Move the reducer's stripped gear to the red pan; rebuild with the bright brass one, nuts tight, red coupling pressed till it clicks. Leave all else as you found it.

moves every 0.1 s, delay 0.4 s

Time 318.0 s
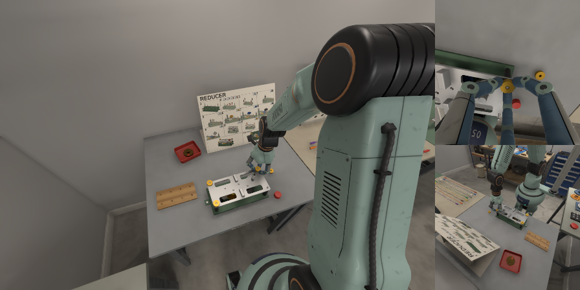C549 R544658351500600499599500489019t500483647i515509646m485509647e546524300

R500499500500509500500t500497500i503502500m497501500
R500500500500465500500t500496500i504503500m496502500
R500500500500445500500i503502500
R500500500500441500500i501501500
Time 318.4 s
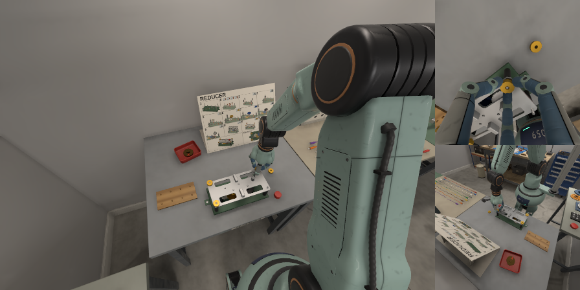C549 R545658351500600499553499415020t500482647i516509646m485509647e546524300

R500500500500441500500m499501500
R500500500500441500500i500499500
R500500500500441500500i501500500
R500500500500441500500
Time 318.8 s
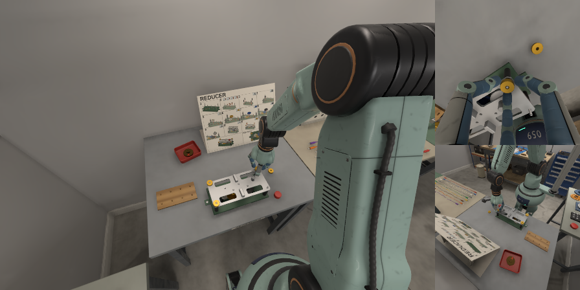C549 R545657351500600499582500443029t500477647i520512646m481511647e546524300

R500500500500441501500
R500500500499441501500
R500500500500442500500
R500500500500442500500
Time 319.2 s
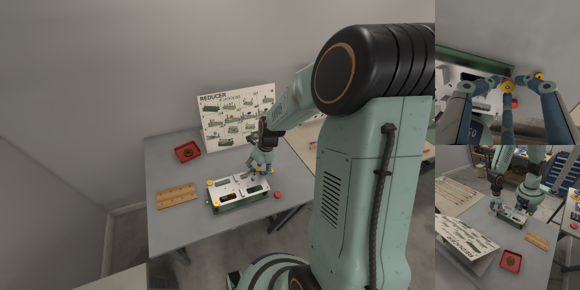C549 R545657351500600499596500528030t500477647i520512646m480511647e546524300

R500500500500442500500
R500500500500441500500
R500500500500441500500
R500500500500441500500
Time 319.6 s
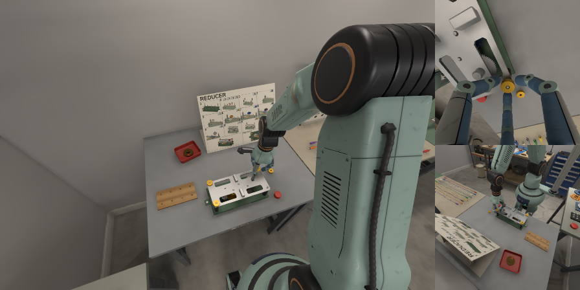C549 R544657351500600499548501588030t500477647i521512646m480511647e546524300

R500500500500442500500
R500500500500442500500
R500500500500442500500
R500500500500441500500
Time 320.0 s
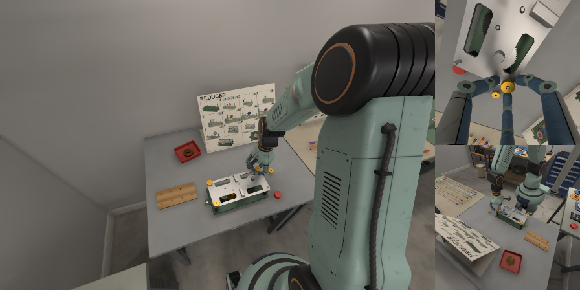C549 R545657351500600499461501592030t500477647i521512646m480511647e546524300

R500500500500441500500
R500500500500442500500
R500500500500442500500
R500500500500441500500t500506500i496498500m505497500
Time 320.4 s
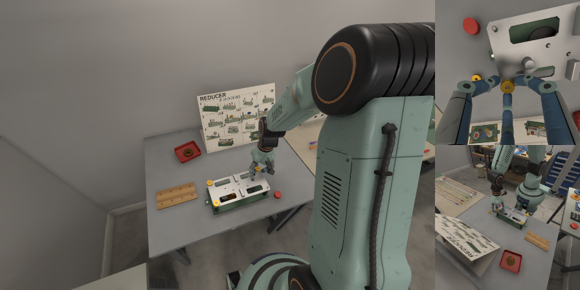C549 R544657351500600500404500528030t500477647i521512646m480511647e546524300

R500500500500442500500
R500500500500446500500t500506500i496498500m505497500
R500500500500466500500t500501499i496498500m501499499
Ri496497500
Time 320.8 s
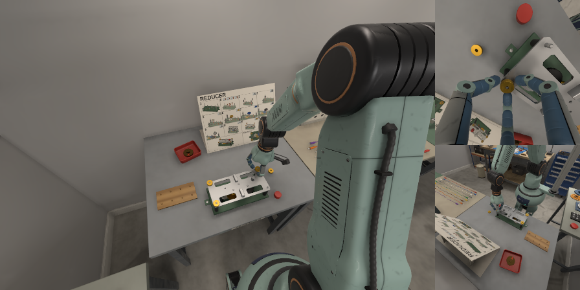C549 R544657351500600500418500442030t500477647i521512646m480511647e546524300

Rt500505498i497498498m506497497
R500500500500500500500t500510496i492495495m512494495
Rt500513495i490494494m514493494
R500500500500504500500
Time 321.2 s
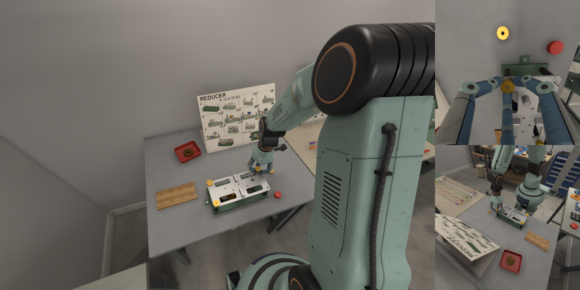C549 R545657351500600499478499403023t500481647i517510647m483509648e546524300

R500500500500525500500i489494495m513492494
R500500499500547500500i489494494m513491493
R500500499500557500500i487494493m514490492
R500500500500558500500t500513494i486493492m515489491
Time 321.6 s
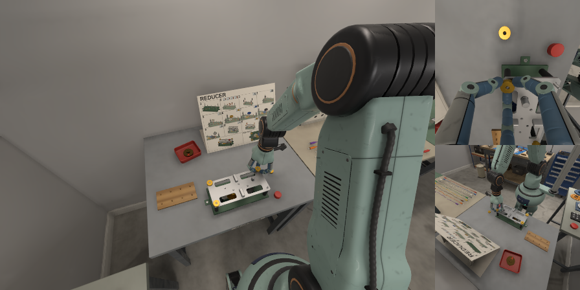C549 R545658351500600499478499402020t500483647i516509646m484509647e546524300

R500500500500559499500t500514493i484492491m517488490
R500500500500558499500
R500499500500559500500i484493492
R500499500500559500500t500514494
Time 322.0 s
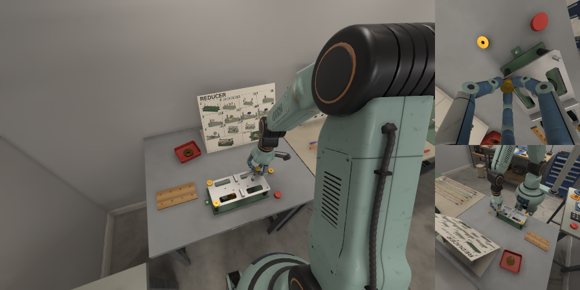C549 R545658351500600500421500439019t500483647i516509646m485509647e546524300

R500500500500559500500
R500500500500559500500
R500499500500558500500
R500499500500559500500
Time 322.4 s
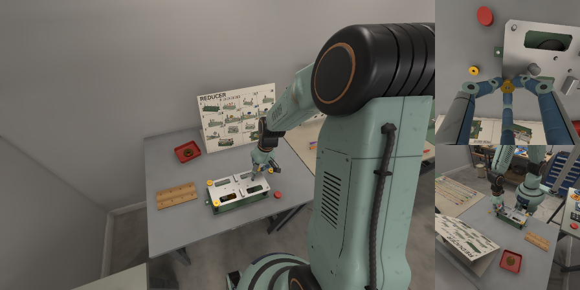C549 R545658351500600500403501523019t500483646i516509646m485509647e546524300

R500500500500559500500
R500500500500559500500m516487490
R500499500500559500500
R501500500500559500500
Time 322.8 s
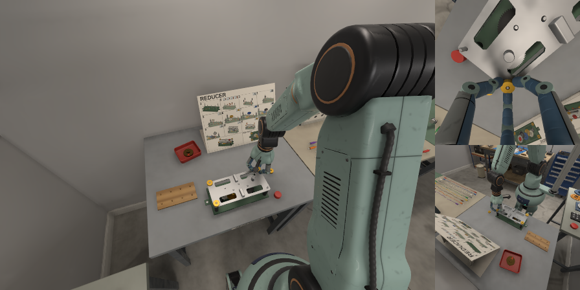C549 R544658351501600499457501590019t500483647i516509646m485509647e546524300

R501500500500559500500
R501499500500558500500
R500500500500559499500
R500500500500559499500
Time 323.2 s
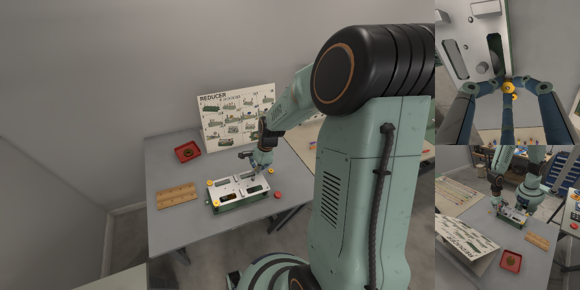C549 R544658351500600499544501590019t500483647i516509646m485509647e546524300

R500499500501559500500i482495491m514485490
R500499500501555500500i481497491m511482491
R500500500500535500500m509480491
R500500500500513500500
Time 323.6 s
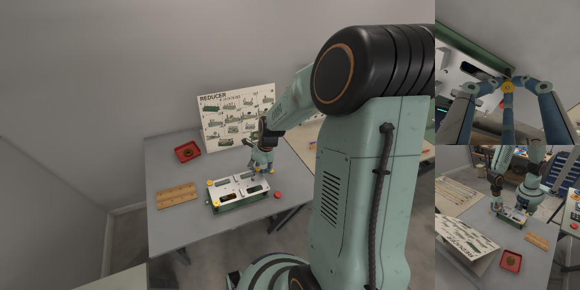C549 R544658351500600498597500523019t500483647i517507646m487511646e546524301

Ri480499492m509478491
hold
Rt500511495i487496494m509485493
Rt500504498i495499498m502495498
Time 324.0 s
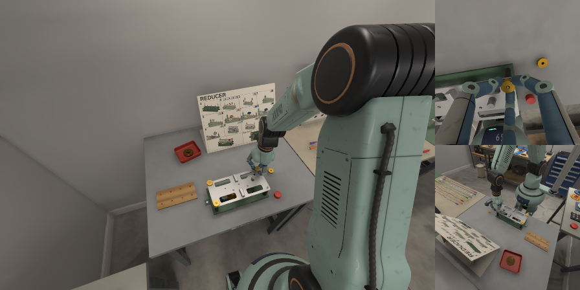C549 R544658351499600499592500461019t500483647i517506646m489513646e546524300

Rt500499500i501500500m499501500
Rt500497500i503501500m497502500
Rt500495500i504502500m495502500
Rt500492499i506506500m490501500
Rt500495499i503505500m491499500
Ri501503500m494498500
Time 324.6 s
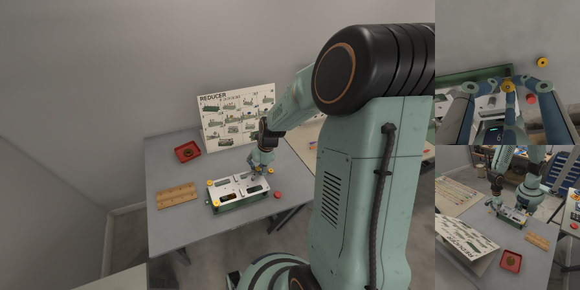C549 R544658351500600499592500460022t500481647i519507646m488514647e546524300

Ri499501500
hold
R501498500
R501492500
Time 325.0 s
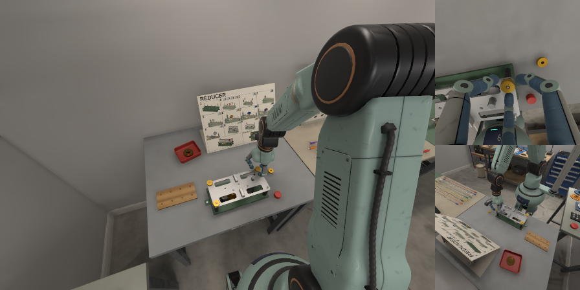C549 R544658351500600499592500460036t500474647i523512646m479514646e546524300

R501485501500497500500
R503484502500481500500
R508486503500463500500
R515490506500454500500
R520494509500452500500
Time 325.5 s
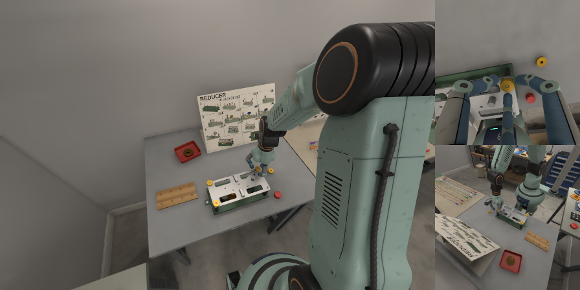C549 R545655351500600499592500461035t500474646i522512646m478513646e546523298

R523500510500451500500
R523506510500450500500
R521513509500450500500
R519519508500451500500
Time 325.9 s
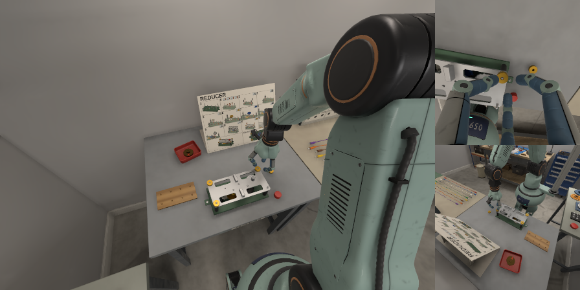C549 R548650352500600499600500506035t500474646i522512646m478513646e548521296

R516523507500450500500
R512524505500450499500
R508522504501450499500
R505519503501453500500
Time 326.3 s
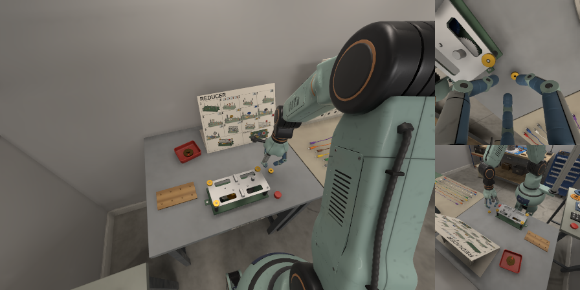C549 R558652356499600499569501573035t500474646i522512646m478513646e552524300

R503516501500462500500
R502513500500473500500
R501507500500487500500
R500502500
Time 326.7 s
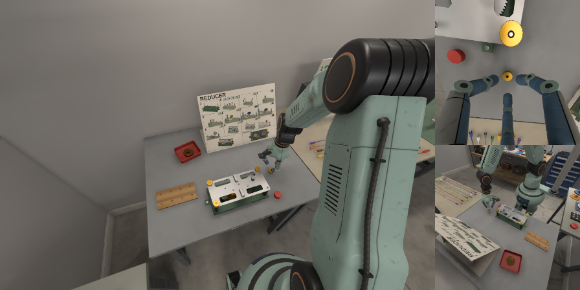C549 R564663359500600499499501600035t500474646i522512646m478513646e555530307

hold
R500500500500500500500
hold
R500501500
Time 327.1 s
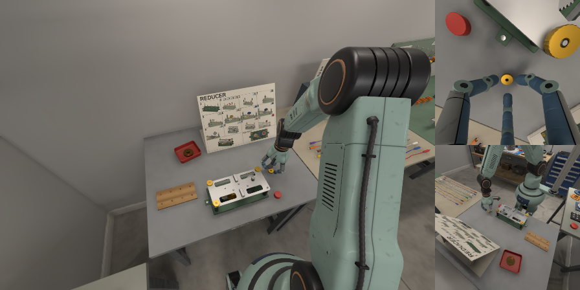C549 R565668359500600499459501591035t500474646i522512646m478513646e556534311

R501507500
R501513500t500504500i496498500m504497500
R501515500
R501513500t500504500m504497500
R500508500t500504500i496498500m504497500
Rt500504500i496498500m504498500
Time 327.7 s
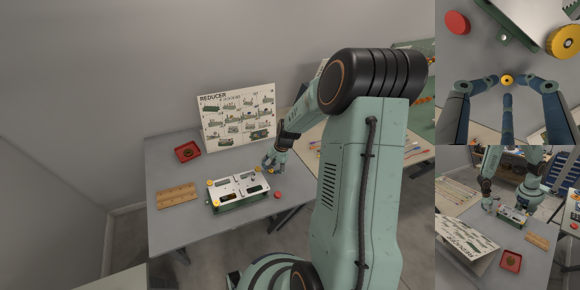C549 R565669359500600499459501591035t500474646i522512646m478513646e556534312

Rt500504500m504498500
Rt500501500i499500500m501500500
Rt500504498i494497497m507496497
Rt500509496i488493494m513492493
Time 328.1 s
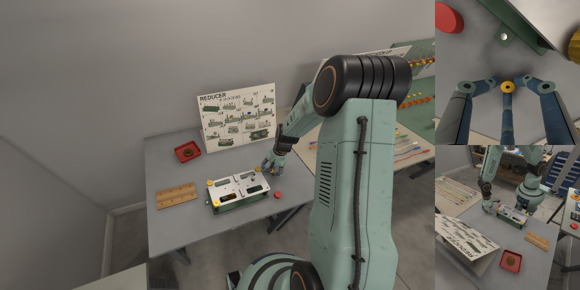C549 R565675359500600499459501591026t500479646i518510646m482510647e557538315

Rt500513494i484490491m517490490
Rt500512494
Rm515491491
R500497500i485492492
